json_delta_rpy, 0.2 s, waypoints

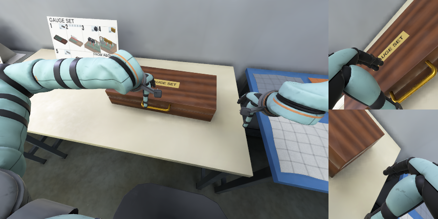R 445 -190 142, 1 0 -100, 100 0 1, 81, tips 12 -10 103, 18 89 104, 3 89 105. L 447 143 168, 3 0 -100, -100 0 -3, 81, tips 12 10 103, 18 -89 104, 3 -89 105. Base. Head 11 46. Camera 139 16 515, 58 14 -80, 20 -98 -3

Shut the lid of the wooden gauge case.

{"right": {"position": {"x": -0.1, "y": 0.0, "z": 0.0}, "thumb": {"thumb_x": 0.2, "thumb_y": 0.3, "thumb_z": 0.2}, "index": {"index_x": -0.1, "index_y": -0.1, "index_z": 0.0}, "middle": {"middle_x": 0.1, "middle_y": -0.2, "middle_z": -0.1}}, "left": {"position": {"x": 0.5, "y": -0.1, "z": 3.8}, "rotation": {"roll": -0.1, "pitch": 1.5, "yaw": 0.0}, "thumb": {"thumb_x": 0.0, "thumb_y": -0.5, "thumb_z": 0.1}, "index": {"index_x": -0.1, "index_y": -0.1, "index_z": 0.0}, "middle": {"middle_x": 0.1, "middle_y": 0.6, "middle_z": -0.1}}}
